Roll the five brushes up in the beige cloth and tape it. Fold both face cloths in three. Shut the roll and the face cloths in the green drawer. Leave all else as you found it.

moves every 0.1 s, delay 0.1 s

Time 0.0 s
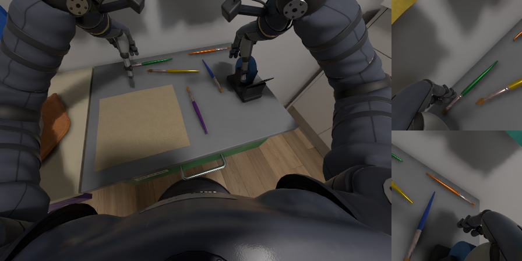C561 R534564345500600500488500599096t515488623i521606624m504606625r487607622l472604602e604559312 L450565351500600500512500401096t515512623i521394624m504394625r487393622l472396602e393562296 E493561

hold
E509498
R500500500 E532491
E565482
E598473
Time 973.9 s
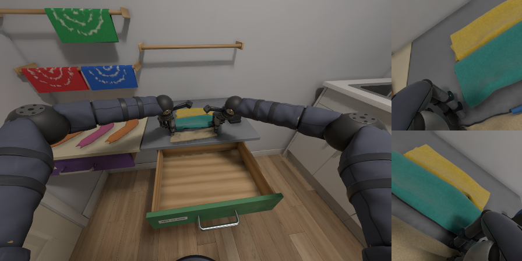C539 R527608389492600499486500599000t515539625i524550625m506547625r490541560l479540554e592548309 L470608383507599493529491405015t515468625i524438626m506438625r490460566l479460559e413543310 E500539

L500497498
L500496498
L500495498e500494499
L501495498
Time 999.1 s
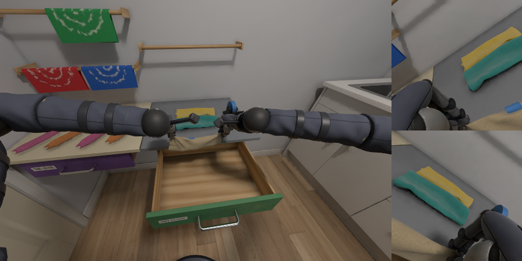C539 R531595360488597520486479597000t515539625i524549625m506547625r490541560l479540554e614544292 L476590352503597522519521404000t514457625i525450626m505452626r490457556l478458551e401531301 E500539

R502511488502500500500e505506496 L502510488502500501500
R502512489502500500500 L502511489502500501500
R501512489 L502512489502500500500
R501512490502500500500 L501513490502500500500
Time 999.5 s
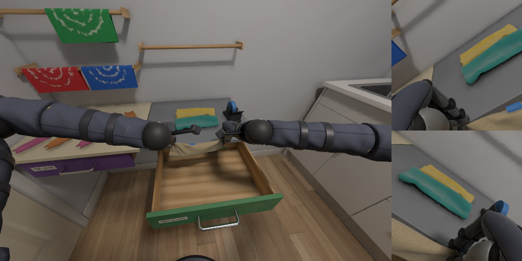C539 R531600355487597522486476596000t515539625i524549625m506547625r490541560l479540554e616547291 L476595348502597525519525405000t515456625i526450626m505454625r490457556l478458551e402533303 E500539

R501512491502500500500 L501513491
R501513493502500501500 L501513493502500501500
R501515495502500501500 L500514496
R500516497502499500500 L500515497502500500500e504507504
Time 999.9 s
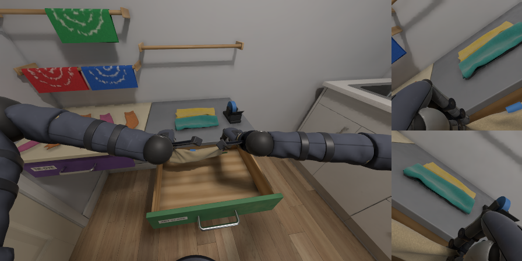C539 R532604352487596525486473595000t515539625i524549625m506547625r490541560l479540554e617550290 L477600345501596528519527406000t515456625i526450626m505454625r490457556l478458551e403536304 E500539

R500516498502499500500 L500516497502500500500e505507504
R500515498503500500500 L501515498503500500500e505509505
R500515497 L501516498503500501500e506510506
R500515497502500501500 L500516497502500501500
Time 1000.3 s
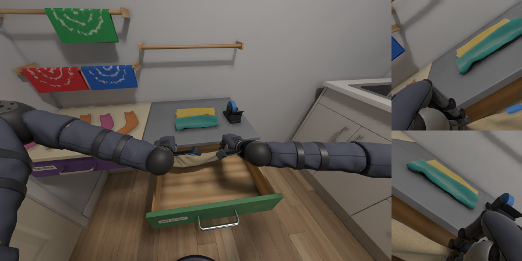C539 R532612351487595529486470594000t515539625i524549625m506547625r490541560l479540554e617556290 L477608344501595532519531407000t515456625i526450626m505454625r490457556l478458551e406541307 E500539

R500516498503500501500 L500516497502500500500
R500515498 L500514498502500500500
R500513498502500500500 L500513498502500501500
R500512499502500500500 L500512499
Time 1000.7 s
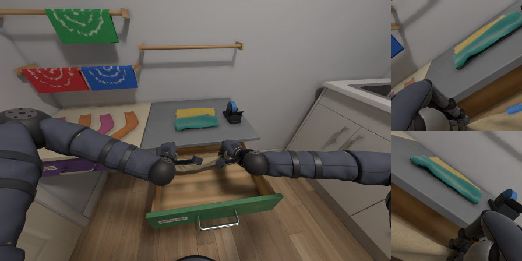C539 R532619350486594532486466593000t515539625i524549625m506547625r490541560l479540554e617561289 L477614343500594535519534408000t515456625i526450626m505454625r490457556l478458551e407546308 E500539

R501512499e499504501 L500512499501500500500
R500511499501500500500 L500510500502500500500e503506502
R500509500 L500510500e505504503
R500509500501500501500 L500509500501500500500
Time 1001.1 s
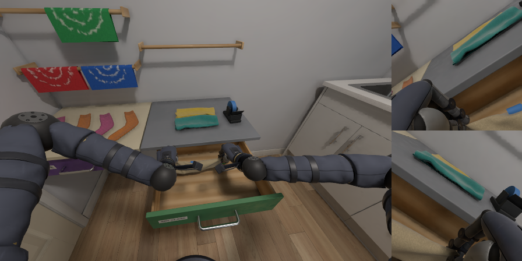C539 R532623350486593533486465593000t515539625i524549625m506547625r490541560l479540554e617563290 L477618343500593537518536408000t515456625i526450626m505454625r490457556l478458551e409548309 E500539

R500509500 L500510499501500500500
R500510499501500500500 L500510499
R500508500 L500508500501500500500
R500506500501500500500 L500506500
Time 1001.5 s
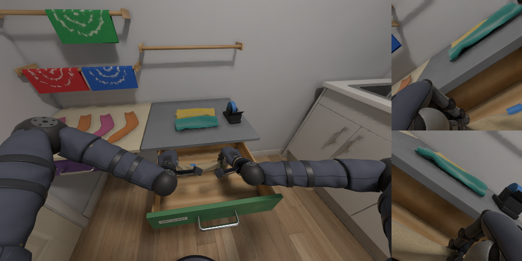C539 R532628350486593535486464592000t515539625i524549625m506547625r490541560l479540554e616567290 L477623343500593538518537409000t515456625i526450626m505454625r490457556l478458551e410552310 E500539

R500504499 L500504499
L500502500
hold
hold
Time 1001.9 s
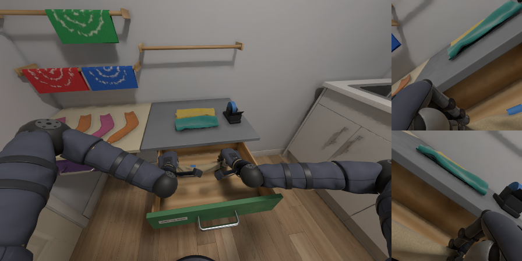C539 R532629350485592535486463592000t515539625i524549625m506547625r490541560l479540554e616568290 L477625343500593538518537409000t515456625i526450626m505454625r490457556l478458551e410553310 E500539

hold
hold
hold
hold
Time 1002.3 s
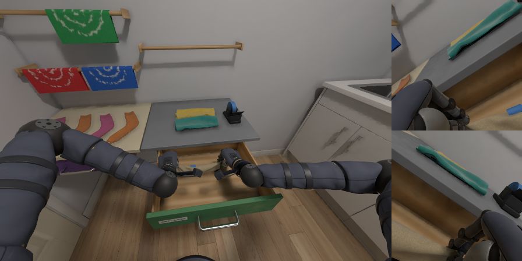C539 R532629350485593535486463592000t515539625i524549625m506547625r490541560l479540554e616568290 L477625343500593538518537409000t515456625i526450626m505454625r490457556l478458551e410553310 E500539

hold
hold
hold
hold
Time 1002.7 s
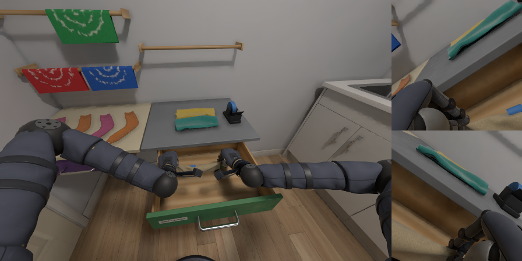C539 R532629350485593535486463592000t515539625i524549625m506547625r490541560l479540554e616568290 L477624343500593538518537409000t515456625i526450626m505454625r490457556l478458551e410553310 E500539

hold
R500500500
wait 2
R500500500
R500501500501500500500 L500502500501500500500
R500503501 L499504501
R500505501502500500500 L499505501502500501500
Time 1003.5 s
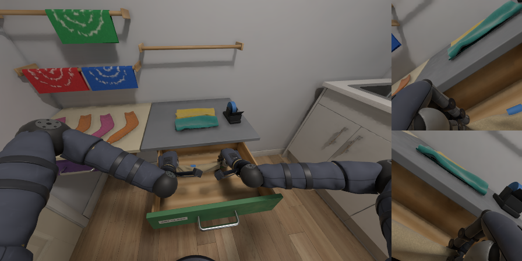C539 R532630350485592536486462592000t515539625i524549625m506547625r490541560l479540554e616568290 L477625343500592539518538409000t515456625i526450626m505454625r490457556l478458551e410554310 E500539

R500506501502500501500 L500506502502500501500
R500507501502500501500 L500507502502500500500
R500506502503500500500 L499508502502500500500
R499506502503500500500 L499507503503500501500e504504502
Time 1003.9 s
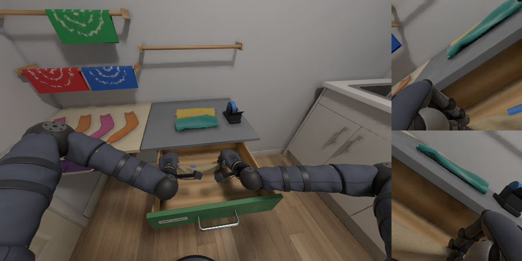C539 R532632351485591539486459590000t515539625i524549625m506547625r490541560l479540554e616571289 L477628344499591541518541410000t515456625i526450626m505454625r490457556l478458551e411556311 E500539

R499505503 L499506505e504501502
R500505504502500500500 L500506506502500500500e503503501
R499504505 L500506505502500500500
R499505504502500501500 L499506505502500501500
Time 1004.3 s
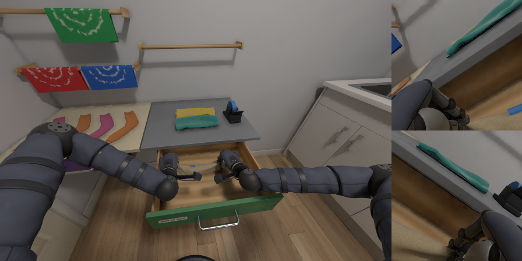C539 R531634353485590542486456589000t515539625i524549625m506547625r490541560l479540554e615573290 L476630347498590544518544412000t515456625i526450626m505454625r490457556l478458551e413557311 E500539

R499504504502500501500 L499506506
R500504505502500500500 L499506506502500500500
R499504505502500500500 L499506506502500500500
R499505504 L499506506502500500500e498508499
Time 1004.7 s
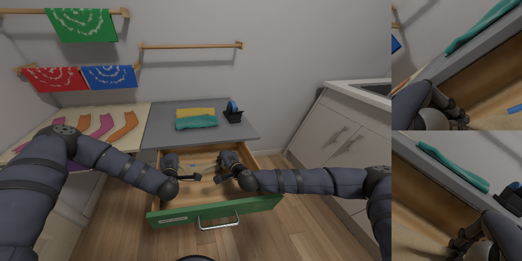C539 R531635355484588544487454588000t515539625i524549625m506547625r490541560l479540554e614575290 L476632349498588547517546413000t515456625i526450626m505454625r490457556l478458551e414559311 E500539

R499504505502500500500 L499506506502500500500e497511498
R499504505 L499506506502500500500e498511498
R499504504502500501500 L499506506502500500500e498510498
R500504504 L499506505502500501500
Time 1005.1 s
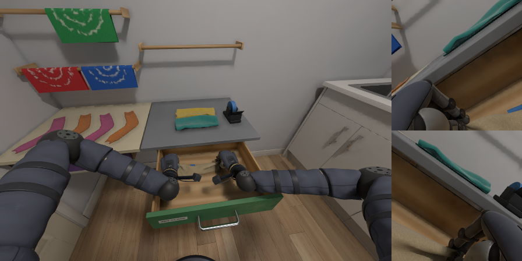C539 R531638357484587546487452587000t515539625i524549625m506547625r490541560l479540554e613577290 L476635352498587549517549414000t515456625i526450626m505454625r490457556l478458551e413564311 E500539

R500504503502500500500 L499506505
R499503504502500500500 L500505505502500500500
R499504504502500500500 L500505505502500500500
R499504504502500500500 L499506505502500500500e499510498
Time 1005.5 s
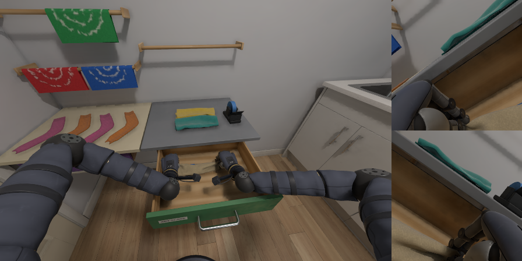C539 R530639359484586549487449585000t515539625i524549625m506547625r490541560l479540554e612579291 L475638354497586551517551416000t515456625i526450626m505454625r490457556l478458551e414566311 E500539

R500504503e497501502 L499506505e497512497
R500504504502500501500e497501502 L499506504501500500500e497511497
R499503504 L499505505502500501500e499509498
R499504502501500500500 L500505504502500501500e500507499
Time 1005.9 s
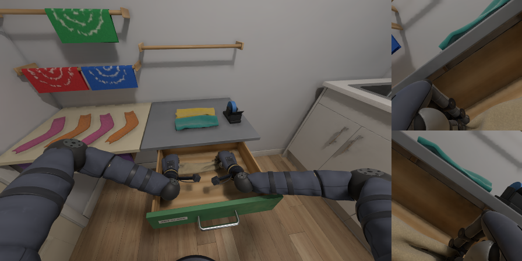C539 R530641361483584551487447584000t515539625i524549625m506547625r490541560l479540554e611580291 L475640357496585553517553417000t515456625i526450626m505454625r490457556l478458551e413571310 E500539

R500503502501500500500 L500503504e502503500
R501503502t501507498 L500502503501500500500e502500501
L500502501
R500501501t501508498m500497499r500500499
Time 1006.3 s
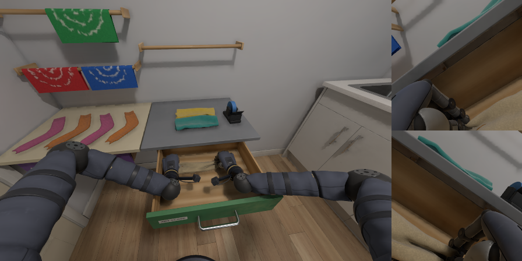C539 R530642362483584552488446583000t515539625i524550625m506547625r490541560l479540554e610580291 L475641358496584555516555418000t515456625i526450626m505454625r490457556l478458551e414571310 E500539

Ri498495498
Rt501509497r500501498l500501499
Ri498494498
Rl500501498
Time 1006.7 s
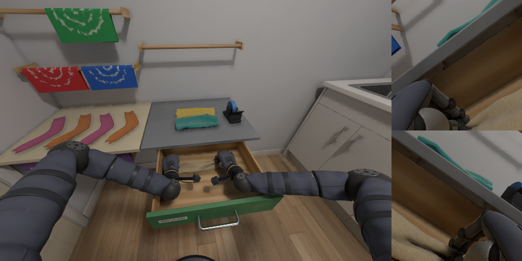C539 R530642362483584552488446583000t515539625i524550625m507547625r490542559l478541554e610580291 L475641358496584555516555418000t515456625i526450626m505454625r490457556l478458551e414571310 E500539

Rr500500499
hold
hold
Rm499497498
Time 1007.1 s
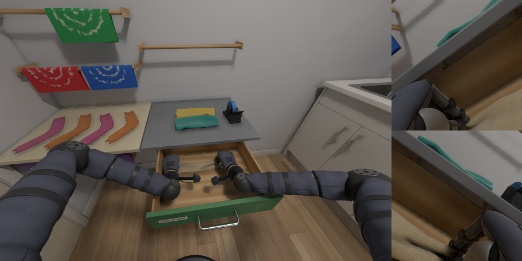C539 R530642362483584552488446583000t515539625i525550626m507547625r490542558l478541552e610580292 L475641358496584555516555418000t515456625i526450626m505454625r490457556l478458551e414571310 E500539

hold
hold
hold
hold
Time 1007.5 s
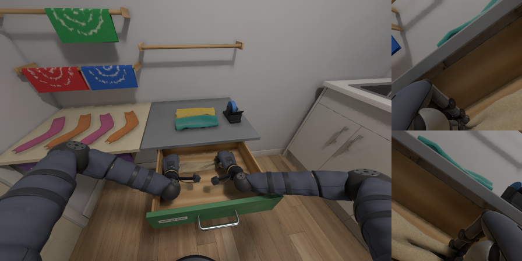C539 R530642362483584552488446583000t515539625i525550626m506546625r490542558l478541552e610580292 L475641358496584555516555418000t515456625i526450626m505454625r490457556l478458551e414571310 E500539

hold
hold
hold
hold
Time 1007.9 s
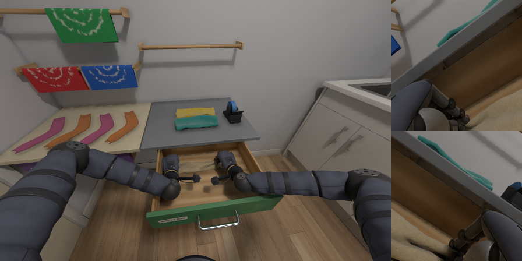C539 R530642362483584552488446583000t515539625i525550626m506546625r490542558l478541552e610580292 L475641358496584555516555418000t515456625i526450626m505454625r490457556l478458551e414571310 E500539

hold
Ri498495498
Rt500504499i499500500m500503500r500500502l501500501
Rt500496499i500508501m501510500r500497504l500500503
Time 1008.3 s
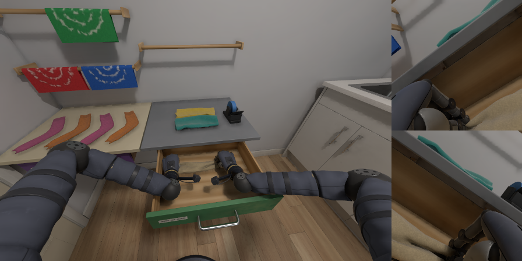C539 R530642362483584552488446583000t515539624i524550626m506547625r490542558l478541552e610580292 L475641358496584555516555418000t515456625i526450626m505454625r490457556l478458551e414571310 E500539

Rt500492500i500511500m500513501r500500505l500499504
Rt500490501i500511500m500511501r500500504
Rt499490501i499507499m499507500r500500504
Rt499490501r500499503l500500502
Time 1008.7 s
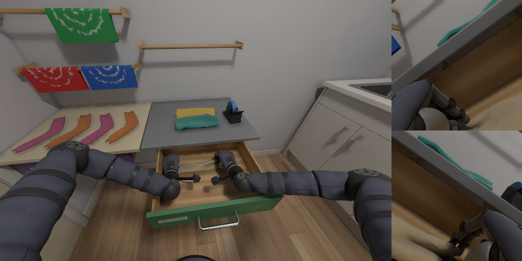C539 R530641362483584552488446583011t515536623i524562626m506561625r490541564l478540556e610580292 L475641358496584555516555418000t515456625i526450626m505454625r490457556l478458551e414571310 E500539

Rt499490501m500502500r500500502
R500501500r500500501
R500501500t499491502l500500501
R500500500t499491502
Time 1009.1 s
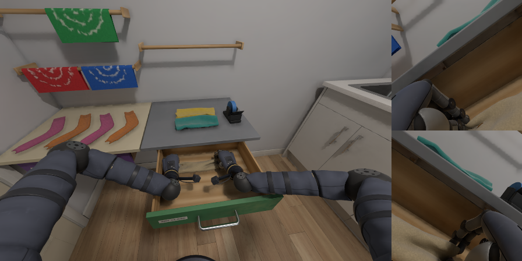C539 R530641362483584552488446583015t515533623i523563625m506563625r490540566l478540558e610580292 L475641358496584555516555418000t515456625i526450626m505454625r490457556l478458551e414571310 E500539

R500500500t499491502
R500500500l501499501
R500500500
hold
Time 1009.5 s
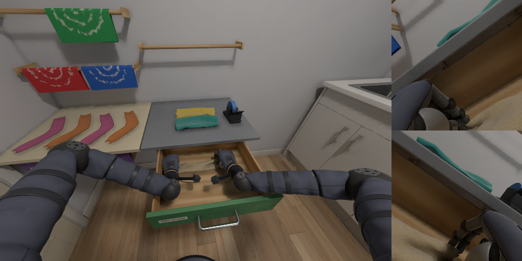C539 R530640362483584552487446583018t515529624i523563625m506563625r490540566l479539559e610579292 L475641358496584555516555418000t515456625i526450626m505454625r490457556l478458551e414571310 E500539

hold
R501501500t500493501i500502500m500502500
R502500500
R504499501
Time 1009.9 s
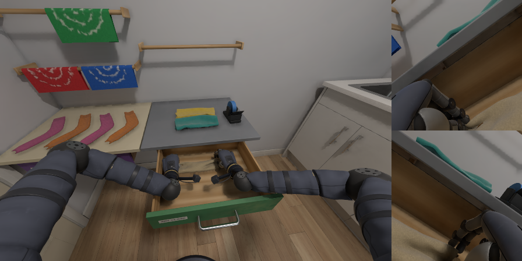C539 R530640362483584552487446583021t515528624i523564625m506564625r490540566l479539559e611579292 L475641358496584555516555418000t515456625i526450626m505454625r490457556l478458551e414571310 E500539

R505499501t499494501
R506498501
R506498501500501500500t499497501
R506497501499502500500t499499500
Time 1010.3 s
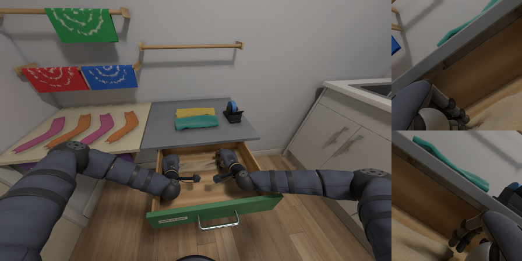C539 R533639363483584552488446583026t515524625i523565625m506565625r490540566l479539559e612578290 L475641358496584555516555418000t515456625i526450626m505454625r490457556l478458551e414571310 E500539

R507496500498504499500t499501500
R508495500496505499500t500503499
R509495500495506499500t500504499
R509495499495507498500t500504499
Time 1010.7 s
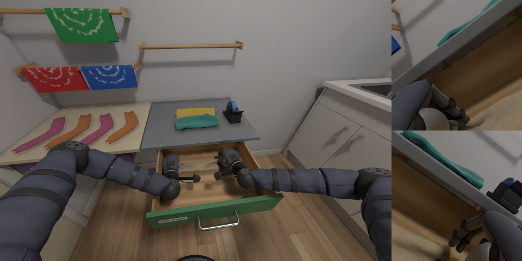C539 R536638363488587548493451587024t515526625i523565625m506565625r490540566l479539559e613576290 L475641358496584555516555418000t515456625i526450626m505454625r490457556l478458551e414571310 E500539

R509496498495508498500
R508496499495507499500e499491504
R508497499495506499500
R506497500496504499500
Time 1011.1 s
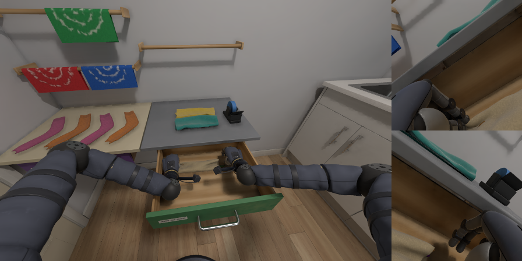C539 R540636362494590543502458591021t515528624i523565625m506565625r490540566l479539559e613573291 L475642358496584555516555418000t515456625i526450626m505454625r490457556l478458551e414571310 E500539

R504498500497503499500
hold
hold
R500500499500502499500t500504500i500497500m500496500
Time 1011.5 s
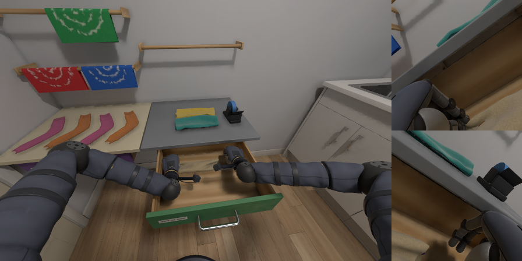C539 R541636362496591540504460592021t515528624i523565625m506565625r490540566l479539559e613572292 L475642358496584555516555418000t515456625i526450626m505454625r490457556l478458551e414571310 E500539

R501500499499504499500i500496500m500495500
R500501498498506499500t500504500i500496500m500495500
R501502498497509499500t500504500i500496500m500495500
R501502497496511499500t500504500i500496500m500495500
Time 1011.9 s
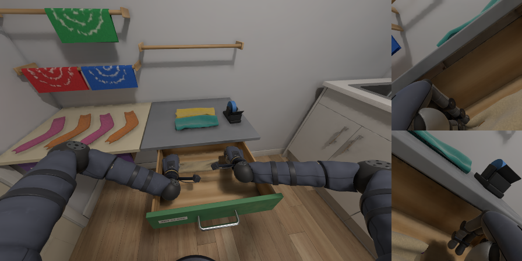C539 R542636361501593538512462592011t515533624i523560625m506559625r490540566l479539559e610573294 L475642358496584555516555418000t515456625i526450626m505454625r490457556l478458551e414571310 E500539

R501502497495511498500t500504500i500495500m500495500
R501502497495512498500t500504500i500495500m500495500
R501502497496512498500t500504500i500495500m500495500
R501502497496512498500t500504500i500495500e486501510
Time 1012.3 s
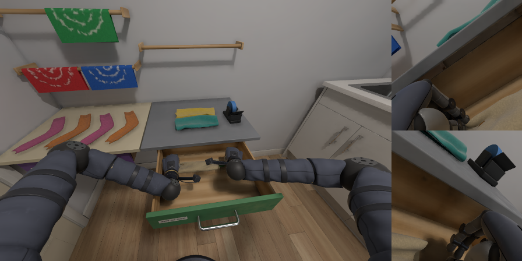C539 R543637359508595531525468591002t515537624i523555625m506553626r490540566l479539559e607575297 L475642358496584555516555418000t515456625i526450626m505454625r490457556l478458551e414571310 E500539

R502501497496512498500t500504500i500496500
R502501497495512498500t500501500i500499500
R501502497495511498500t500505498i499497499m500497498r500500498l500500499
R501502498496511498500t501508498i499496499m500496498r500500497l500500497
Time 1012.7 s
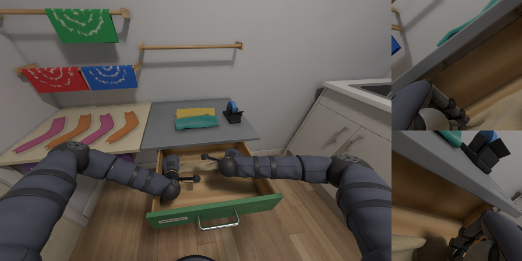C539 R544639358516596522542473587000t515541624i523551626m506551625r490540566l479539559e600577301 L475642358496584555516555418000t515456625i526450626m505454625r490457556l478458551e414572310 E500539

R501503498496510499500t501507498i499496499r500500497
R500504498497507499500t500503499i500498499m499498499r500500497l501500498
R500504498499505499500t500503499i500498499r500500497l500501498
R499505498t500504499i500498499r500501498
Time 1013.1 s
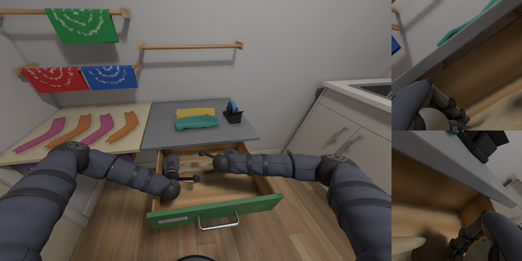C539 R544640357520597516552476582000t515541624i524550625m506550625r490540562l479540556e596579303 L475642358496584555516555418000t515456625i526450626m505454625r490457556l478458551e414572310 E500539

R499506499m500498499
R500506500
R500505500
R499504499
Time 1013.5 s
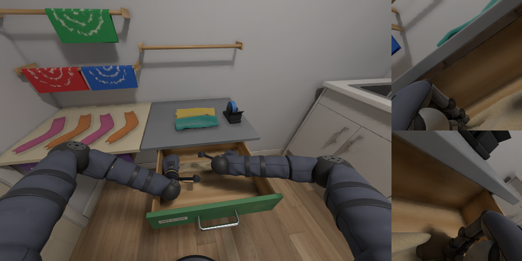C539 R544643356520597516552476582000t515542624i524550625m506550625r490541561l478540555e595580303 L475642358496584555516555418000t515456625i526450626m505454625r490457556l478458551e414572310 E500539

R499503499
R499503499499500500500t501506498i499496499m500497499r500501499l501500499
R500503500r500501498
Rm500496498l500500498
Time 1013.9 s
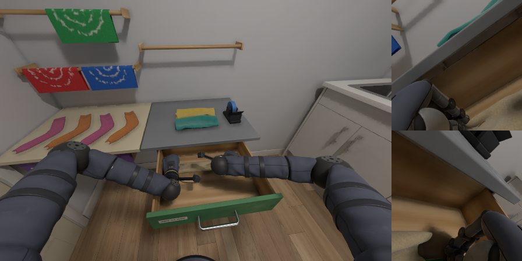C539 R544643356520597515552476582000t515543624i524550626m506551626r490542560l479540554e595580303 L475642358496584555516555418000t515456625i526450626m505454625r490457556l478458551e414572310 E500539

Rt501504498i499497498m500497498
Rt501504499i499497499l500500499
Rt501505498i499497499l500500501
Rm499497499l500501500
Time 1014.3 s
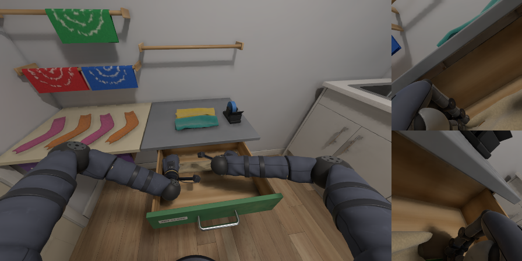C539 R544643356520597515552476582000t515543624i524550626m507551625r490542559l478540553e595580303 L475642358496584555516555418000t515456625i526450626m505454625r490457556l478458551e414572310 E500539

R499502499r499500499
R499501498e499497502
R498500498l501500499
R497499497t501504498r500501499
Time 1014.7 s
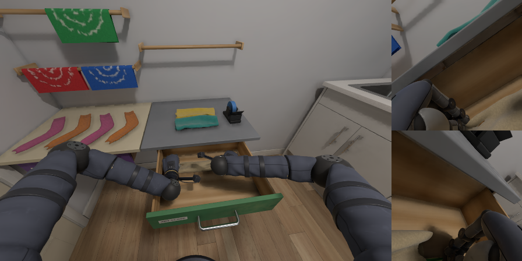C539 R543643356520597515552476582000t515543623i524550626m506551625r490542558l478541553e594579303 L475642358496584555516555418000t515456625i526450626m505454625r490457556l478458551e414571310 E500539

R496499498t501501499i499498499m500499499
R496499499r500500501l500499501
R496499499r500499502l500499502
R495499499r500499502
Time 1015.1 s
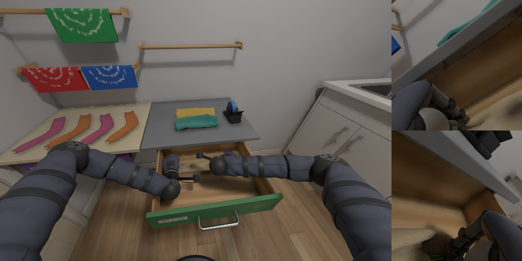C539 R542642355520597515552476582000t515542623i524550625m506550625r490542559l478540553e593580304 L475642358496584555516555418000t515456625i526450626m505454625r490457556l478458551e414571310 E500539

R495500499
R495500500r500500501
R495500500t501504499m500498499l501500501
R494500499l501500500
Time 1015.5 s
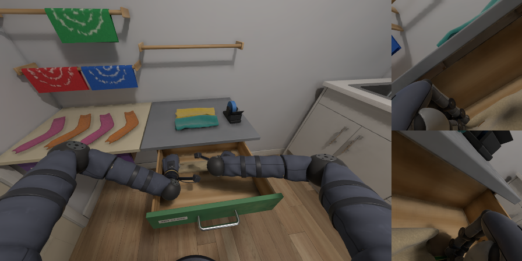C539 R539642355520597515552476582000t516542623i523549625m506550625r490541560l478540554e591580304 L475642358496584555516555418000t515456625i526450626m505454625r490457556l478458551e414571310 E500539

R494500499t500503500
R495500499
R495500499
R495500499
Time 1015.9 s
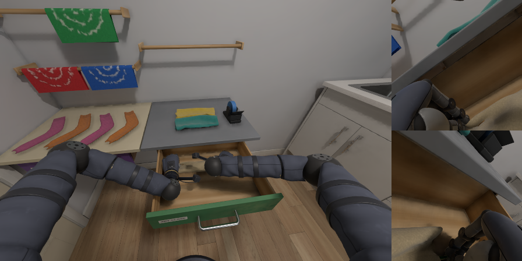C539 R537642354520597515552476582000t515543624i523549625m506550625r490542560l479540554e590581305 L475642358496584555516555418000t515456625i526450626m505454625r490457556l478458551e414571310 E500539

R495500499
R495500499
R495500499
R496500499l500500501
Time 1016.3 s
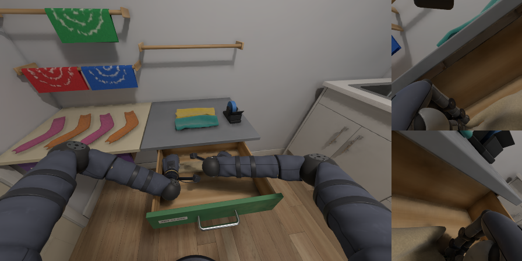C539 R535642354520597515552476582000t515543624i523550625m506550625r490542560l479540554e588581306 L475642358496584555516555418000t515456625i526450626m505454625r490457556l478458551e414571310 E500539

hold
Rm500496499
hold
Rm500498499
hold
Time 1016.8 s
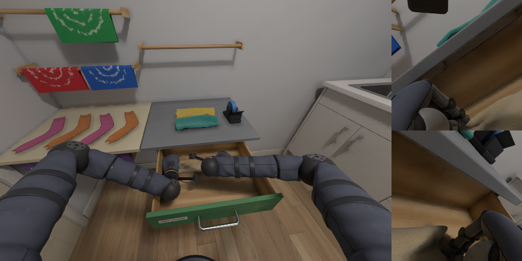C539 R534642354520597515552476582000t515542624i523550625m506550625r490542561l478540555e587582306 L475642358496584555516555418000t515456625i526450626m505454625r490457556l478458551e414571310 E500539

hold
hold
Rt500501500i500501500m500500499r500500501 Lt501486495i497507497m501504497r500501501l500500501
R501500500t500495500i501506500m500506500r500500502l500500502 L499499500t501498498i499497500m501495499r500502504l501502503
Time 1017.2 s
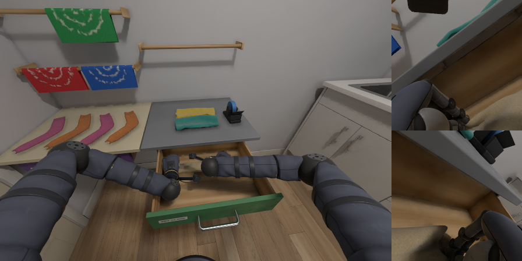C539 R534642354520597515552476582000t515542624i523550625m506550625r490542561l478540555e587582306 L475642358496584555516555418000t515456625i526450626m505453625r490457556l478458551e414571310 E500539

R502500501t500489501i502512501m500511501r500500503l500500503 L499498500t500510500i498490500m501491499r500502507l501501505
R503499501t499488500i500513501m500512500l500500502 Lt500514500i499488501m501486501r500502508l500502504
R504499500t499490500i499508500m500508500r500500502l500500502 L500498500t499516499i499488499m500488501
R504499500t499493500 L500498500t500508499i499495499m500492501l500500502
